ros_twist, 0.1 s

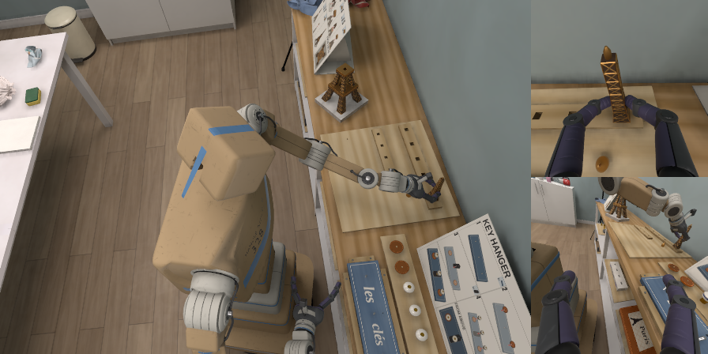R 269 -95 124, 11 94 -33, 98 -5 19, 126, tips 0 -74 146, 0 74 147. L 673 310 85, 79 25 -56, 28 -96 -2, 15, tips 0 15 145, 0 -17 146. Base. Camera 277 -434 1381, -16 49 -86, 98 15 -9

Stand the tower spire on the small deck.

right_twist: {linear: {x: 0.000, y: 0.000, z: 0.000}, angular: {x: 0.00, y: 0.00, z: 0.00}}
right_gripper: {position: 0.126}
right_thumb: {thumb_x: 0.000, thumb_y: 0.000, thumb_z: 0.000}
right_index: {index_x: 0.000, index_y: 0.000, index_z: 0.000}
left_twist: {linear: {x: 0.003, y: 0.001, z: 0.007}, angular: {x: 0.00, y: 0.00, z: 0.00}}
left_gripper: {position: 0.000}
left_thumb: {thumb_x: 0.000, thumb_y: -0.039, thumb_z: -0.027}
left_index: {index_x: 0.000, index_y: 0.050, index_z: -0.039}
cmd_vel: {linear: {x: 0.000, y: 0.000}, angular: {z: 0.00}}
